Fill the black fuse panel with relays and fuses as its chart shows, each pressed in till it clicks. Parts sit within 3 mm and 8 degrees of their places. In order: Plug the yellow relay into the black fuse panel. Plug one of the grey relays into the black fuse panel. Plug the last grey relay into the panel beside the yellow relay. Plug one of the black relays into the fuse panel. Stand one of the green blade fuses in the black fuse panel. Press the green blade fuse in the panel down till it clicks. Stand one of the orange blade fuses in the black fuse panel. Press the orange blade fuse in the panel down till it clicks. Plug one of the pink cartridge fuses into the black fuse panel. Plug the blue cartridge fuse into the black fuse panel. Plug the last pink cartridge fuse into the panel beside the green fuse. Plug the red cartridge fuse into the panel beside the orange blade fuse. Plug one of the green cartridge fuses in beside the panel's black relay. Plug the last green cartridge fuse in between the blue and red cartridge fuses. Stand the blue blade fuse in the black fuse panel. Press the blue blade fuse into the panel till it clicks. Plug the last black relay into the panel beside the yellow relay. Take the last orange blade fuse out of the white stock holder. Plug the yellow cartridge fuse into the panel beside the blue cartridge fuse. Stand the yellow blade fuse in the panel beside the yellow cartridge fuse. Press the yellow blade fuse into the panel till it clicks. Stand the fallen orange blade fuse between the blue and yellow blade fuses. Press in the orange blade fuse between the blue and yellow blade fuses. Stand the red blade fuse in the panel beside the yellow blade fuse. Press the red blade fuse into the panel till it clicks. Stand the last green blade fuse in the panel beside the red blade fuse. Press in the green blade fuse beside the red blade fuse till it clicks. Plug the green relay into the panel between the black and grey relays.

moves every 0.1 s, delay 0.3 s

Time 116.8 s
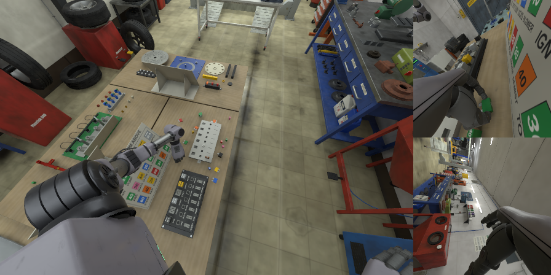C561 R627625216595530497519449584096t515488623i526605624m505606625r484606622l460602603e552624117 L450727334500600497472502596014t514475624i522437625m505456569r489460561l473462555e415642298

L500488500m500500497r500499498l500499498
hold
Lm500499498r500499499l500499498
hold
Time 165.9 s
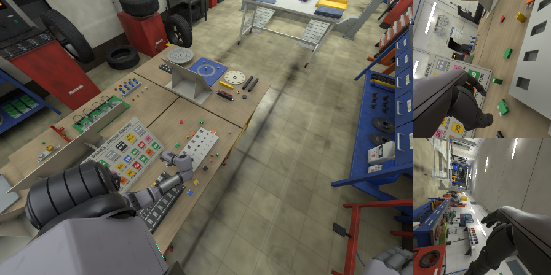C560 R626623217595530497519448584096t515488623i526605624m505606625r484606622l460602603e550622119 L434715327448583481552513415024t515480625i523427626m505456574r489459565l473462559e420652257

L501500500497500506500
L500500500
hold
hold
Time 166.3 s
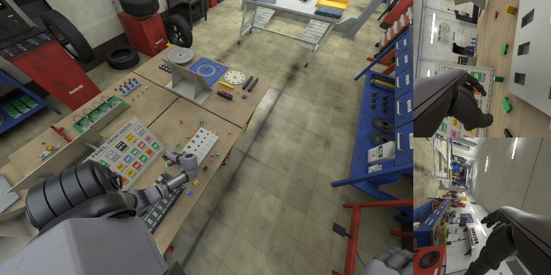C560 R626623217595530497519448584096t515488623i526605624m505606625r484606622l460602603e550622119 L435714327435572475549514414024t515480625i523427626m505456574r489459565l473462559e428653260

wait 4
L500509500500498500500
L500519500500497500500
L501523500500497500500
L501522500
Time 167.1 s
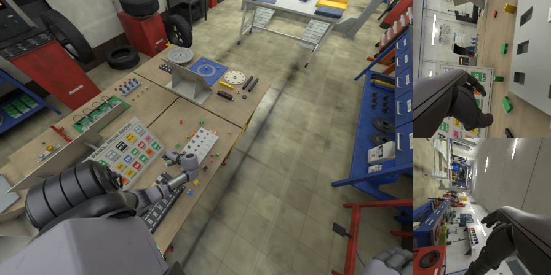C560 R626623217595530497519448584096t515488623i526605624m505606625r484606622l460602603e550622119 L435714327434571475548515414024t515480625i523427626m505456574r489459565l473462559e429654261

L500518500
L500514500
L500509500
L500505500
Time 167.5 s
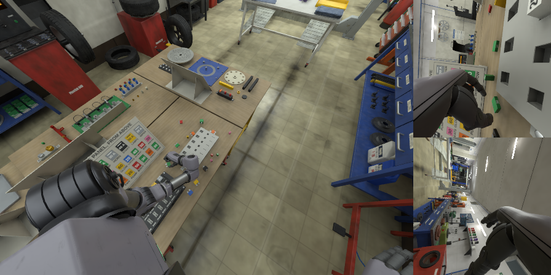C560 R626623217595530497519449584096t515488623i526605624m505606625r484606622l460602603e550622119 L435722327434570473551515415024t515480625i523427626m505456574r489459565l473462559e433654264

L500503500
Lt502500500
L499502499
Lt503498500i500501500
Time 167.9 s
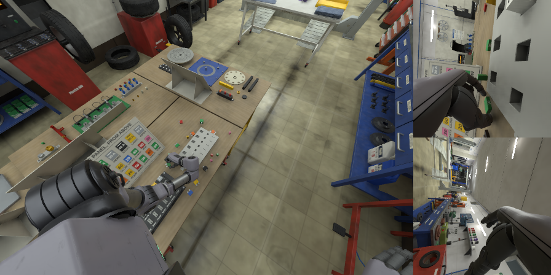C560 R626623217595530497519448584096t515488623i526605624m505606625r484606622l460602603e550622119 L435726327434570473551515415024t514480625i523427626m505456574r489459565l473462559e435654265

Lt503494500i500505500
hold
Lt503494500i500505500
Lt502495500i499505500
Lt502495500i499505500
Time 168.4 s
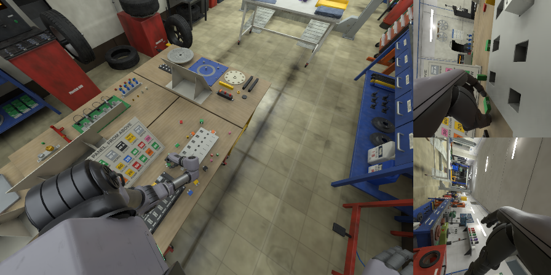C560 R626623217595530497519448584096t515488623i526605624m505606625r484606622l460602603e550622119 L436726327435571472551514415021t512478624i523429626m505456574r489459565l473462559e436654265

Lt502495500i499506500
Lt502499500i500503500
Lt502495499i500507498
Lt502491498i499511497m500500497r500500498l500500498
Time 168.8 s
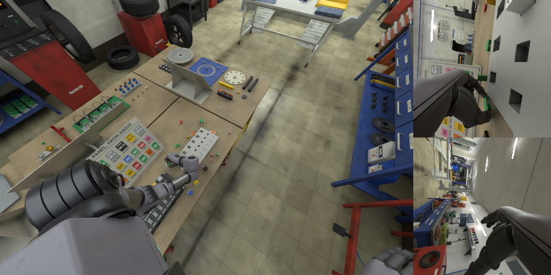C560 R626623217595530497519448584096t515488623i526605624m505606625r484606622l460602603e550622119 L435726328435571473551515415015t513474625i522432626m505456574r489459565l473462559e436654265

Lt502488497i499513496r500500497
L499500498m500500497l500500497
L499497498t502488497i499514496m500500497r500500497
L500493499m500500497r500500497l500500498
L500489501t502491498i499510497m500500497l500500498
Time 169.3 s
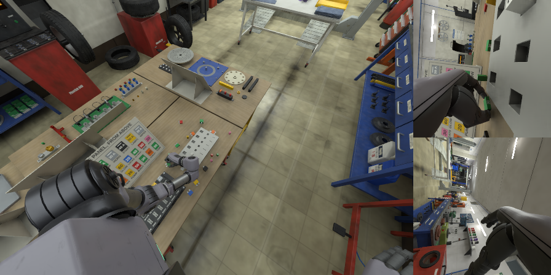C560 R626623217595530497519448584096t515488623i526605624m505606625r484606622l460602603e550622119 L435726328435571473551515415012t514472624i522433626m505456572r489459564l473462558e436654265

L500484501t502494499i499506499m500500497r500499497l500500498
L499480499l500499498
L500481500r500499499
L500484500
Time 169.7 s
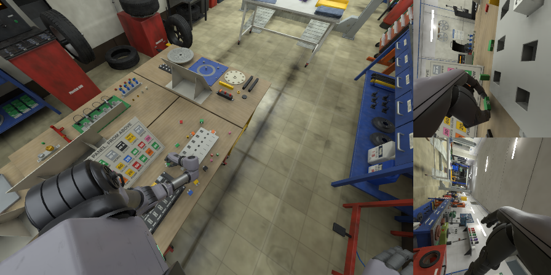C560 R626623217595530497519449584096t515488623i526605624m505606625r484606622l460602603e550622119 L435725327435571473551515415012t513472624i522434626m505456568r489459560l473462556e434654264

L500490500r500500501
Lm500500501
hold
Ll500500501
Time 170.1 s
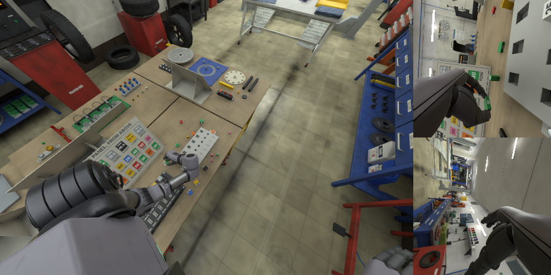C560 R626623217595530497519448584096t515488623i526605624m505606625r484606622l460602603e550622119 L435716327435571473551515415013t514473625i522434626m505456566r488458558l473462553e430654262

L500500500500501500500t501492498i499509497
L501499499497503498500t502488497i499513496m500499499r500500499l500499499
L502499497494505496500t502487497m500499498r500499498
L503498495491508493500m500500497l500499498
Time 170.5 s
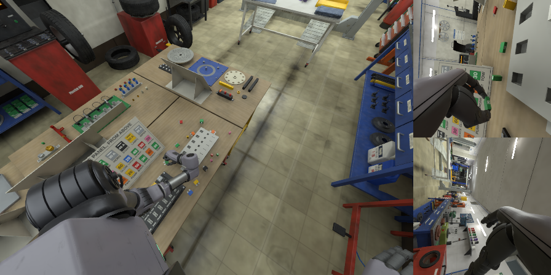C560 R626623217595530497519448584096t515488623i526605624m505606625r484606622l460602603e550622119 L435715327435571473551515415013t514473625i522434626m505456567r488458559l473461554e430654262

L503498493489511492500m500500497r500499498
L503497492488512491500
L503497492488511491500l500499499
L504497493488511490500
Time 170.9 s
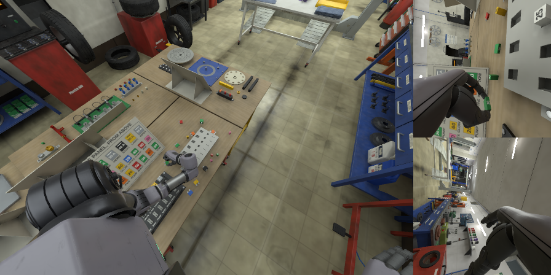C560 R626623217595530497519448584096t515488623i526605624m505606625r484606622l460602603e550622119 L436715326437573472544502410013t513473624i522435626m505456564r488457557l472460552e427653260

L504497493488512490500
L504497492488513490500
L504497491488512491500
L504497491488512491500
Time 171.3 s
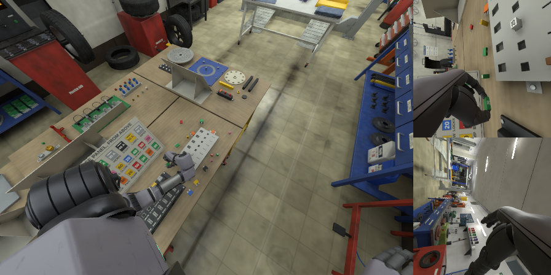C560 R626623217595530497519448584096t515488623i526605624m505606625r484606622l460602603e550622119 L438714322442575469527482405013t513473624i522435626m505455563r488457556l472459551e420652256

L504496492489512491500
L504496492489512491500t503485496i499513496
L504497491488512490500t503487496i499512496
L505497491488513490500t503487497
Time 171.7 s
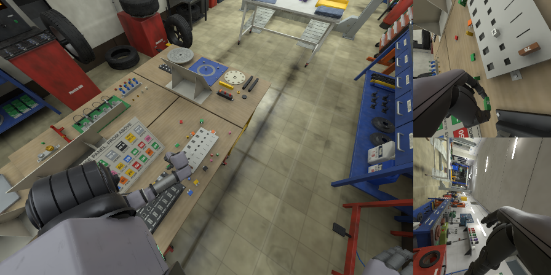C560 R626623217595530497519448584096t515488623i526605624m505606625r484606622l460602603e550622119 L440713319446577466508465407013t513473624i522435626m505455563r488457556l472459551e413650254

L504497491489513491500t503485496i499515495
L505496491489513491500t504482495i499518494
L505496490488513491500t504480494i499520493
L504496491489512491500t504477493i498522492
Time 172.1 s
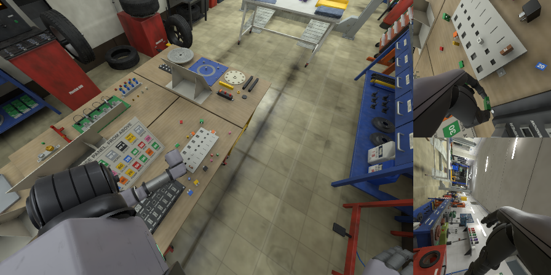C560 R626623217595530497519448584096t515488623i526605624m505606625r484606622l460602603e550622119 L441711315450578463486450414012t513472624i522434626m505455563r488457556l472459551e406647255

L505497491489512491500t505475491i498524490
L505496490488513491500t506474491i498525490
L505496490488513491500
L504496490489513490500
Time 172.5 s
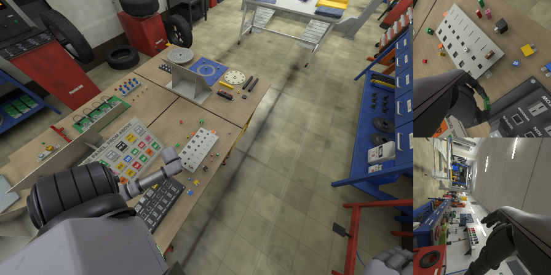C560 R626623217595530497519448584096t515488623i526605624m505606625r484606622l460602603e550622119 L444710311453578460461440430012t512472624i522435626m505455563r488457556l472459551e398643259

L504496490489512490500
L505496490489512490500
L505496490489513491500
L505496489489513491500
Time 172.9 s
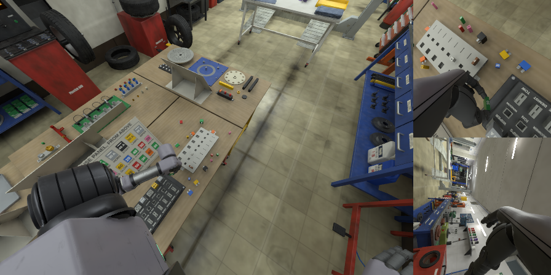C560 R626623217595530497519449584096t515488623i526605624m505606625r484606622l460602603e550622119 L446708306455578456441437450011t512471624i522435626m505455563r488457556l472459551e392639265

L504495490489513490500
L504495490488512490500
L503496490489512490500
L504496490489512490500
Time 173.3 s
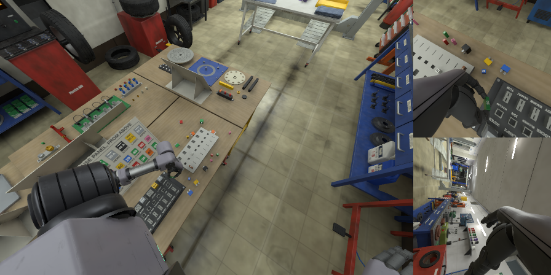C560 R626623217595530497519449584096t515488623i526605624m505606625r484606622l460602603e550622119 L448706301456576452425440472011t512471624i522435626m505455563r488457556l472459551e388635272

L503496490489512489500
L503496491489512489500
L502497490489512489500
L502498489489512489500
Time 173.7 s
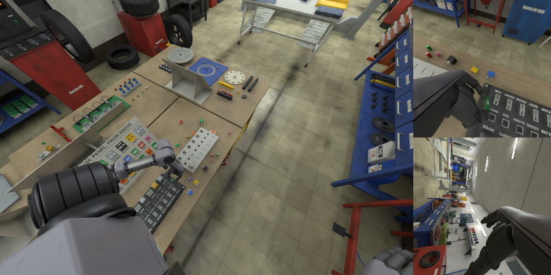C560 R626623217595530497519449584096t515488623i526605624m505606625r484606622l460602603e550622119 L450704297458574448414449496011t512471624i522435626m505455563r488457556l472459551e385632278

L501498490489512489500t507477492i498523491
L501499491490511489500t508474491i498526490
L500502491490510488500
L500506491490510489500t506481494i498519493r500500499
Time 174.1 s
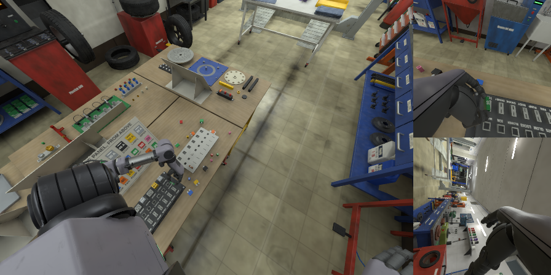C560 R626623217595530497519449584096t515488623i526605624m505606625r484606622l460602603e550622119 L451703292460573444409465520011t512471624i522435626m505455563r488457556l472459551e386631282

L500510493491509490500t505484496i498516495
L501514495495505494500t505481494i498519493m500499500
L500517498498502498500t505479493i498521492
L500515500t504480494i498519493
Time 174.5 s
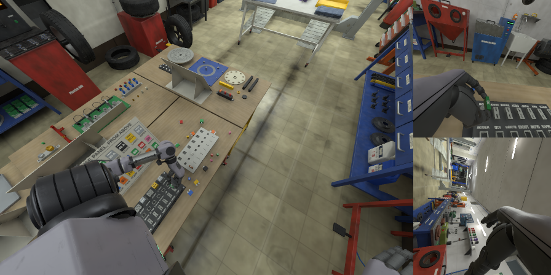C560 R626623217595530497519448584096t515488623i526605624m505606625r484606622l460602603e550622119 L451704288463571440409484537012t514472624i522435626m505455563r488457556l472459551e389633283

L500512500t504487497i499512496
hold
L500502500i499513496
Lt502487496
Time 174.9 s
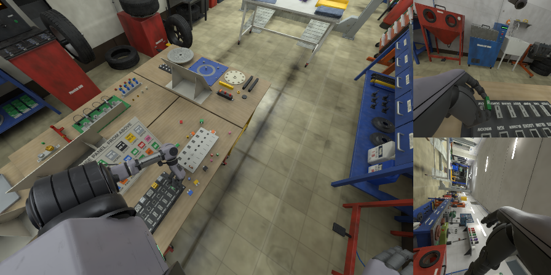C560 R626623217595530497519449584096t515488623i526605624m505606625r484606622l460602603e550622119 L451710287464570438409489541012t514472624i522435626m505455563r488457555l472459551e395638281

L500500500
hold
hold
hold
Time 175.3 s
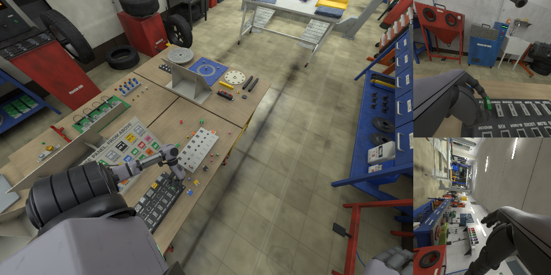C560 R626623217595530497519448584096t515488623i526605624m505606625r484606622l460602603e550622119 L451712288463570439409488541013t515473624i522434626m505455563r488457555l472459551e396639280

L500501500500501499500
L500502500499503498500
L500503500
L500504500
L500505499
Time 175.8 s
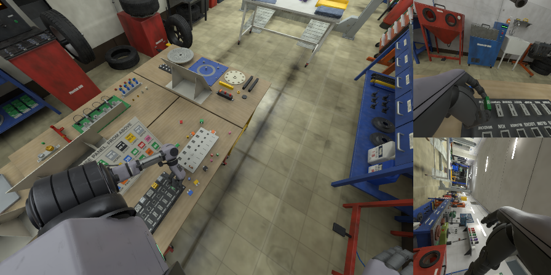C560 R626623217595530497519448584096t515488623i526605624m505606625r484606622l460602603e550622119 L451712288463570439410489541013t514472624i522434626m505455563r488457555l472459551e396639280

L500505499
L499504499
L499503499t502486497i499514496
L499503499t502483496i499516495
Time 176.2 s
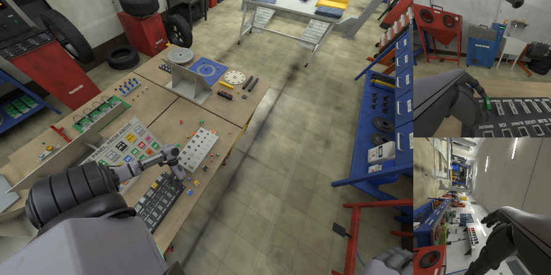C560 R626623217595530497519449584096t515488623i526605624m505606625r484606622l460602603e550622119 L451713287463570439410490543013t514473624i522434626m505455563r488457555l472459551e398640279

Lt502481495i499519494
Lt502478493i498521492
Lt503476492i498523491
Lt504472490i498527489
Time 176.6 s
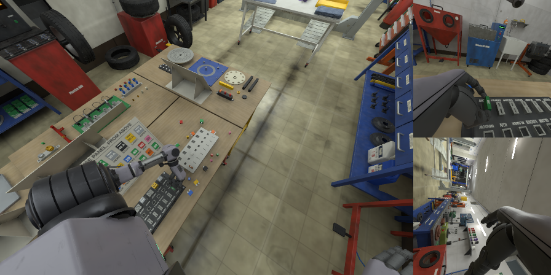C560 R626623217595530497519448584096t515488623i526605624m505606625r484606622l460602603e550622119 L451714287463570439410490543013t514472624i522434626m505455563r488457555l472459551e398641279

L499502498
L499503498t505471489i498528488
L500504498
L500505499
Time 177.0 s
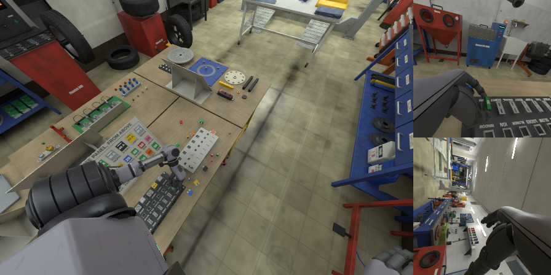C560 R626623217595530497519448584096t515488623i526605624m505606625r484606622l460602603e550622119 L451714287463570439410490543012t513472624i522435625m505455563r488457555l472459551e398641279

L499505498
Lt503478493i498521492
Lt501493498i499508498
L499503498t500501500i500499500
